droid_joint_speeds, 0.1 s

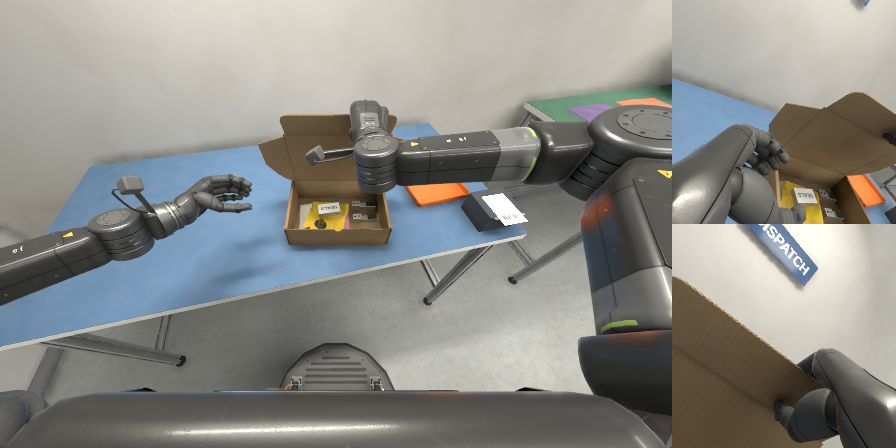R joints 98 28 -102 112 9 -82 99, 580 -49 1093, 69 0 -72, 72 1 69, 0, tips 17 47 120, 22 58 125, 4 59 125, -13 60 122, -27 85 110. L joints 59 83 -80 123 -8 -4 161, 443 211 1013, 22 -91 -36, -97 -23 0, 50, tips 15 -14 124, 21 -80 125, 4 -79 125, -13 -80 122, -28 -82 110. Torso joints 309. Base. Head 0 52. Camera 80 1 1391, 60 0 -80, 0 -100 0

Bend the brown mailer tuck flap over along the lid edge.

[-0.04, 0.00, -0.04, 0.01, -0.17, -0.03, 0.07, 1.00, 0.000, 0.000, 0.000, 0.000, 0.000, 0.000, 0.000, 0.000, 0.000, 0.000, 0.000, 0.000, 0.000, 0.000, 0.000, 0.00, 0.00, 0.00, 0.00, 0.00, 0.00, 0.00, 0.47, 0.000, 0.000, 0.000, 0.000, 0.000, 0.000, 0.000, 0.000, 0.000, 0.000, 0.000, 0.000, 0.000, 0.000, 0.000, -0.001, 0.000, 0.000, 0.00, 0.00, 0.00]
